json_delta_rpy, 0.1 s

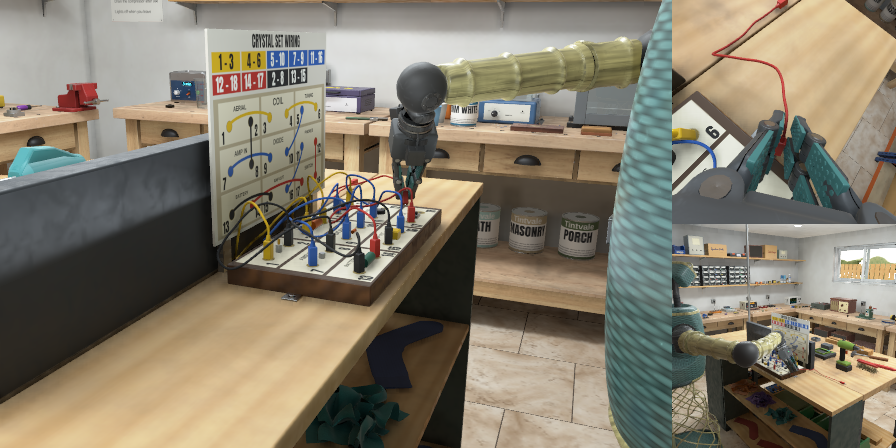R 689 -401 945, 34 -40 -85, -76 -66 0, 12. Base. Camera 51 684 1219, 57 -77 -27, -80 -60 2

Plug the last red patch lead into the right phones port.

{"arm": {"position": {"x": -2.7, "y": 3.1, "z": 1.3}, "rotation": {"roll": 1.7, "pitch": 1.1, "yaw": 0.0}, "grip": 0.08}}
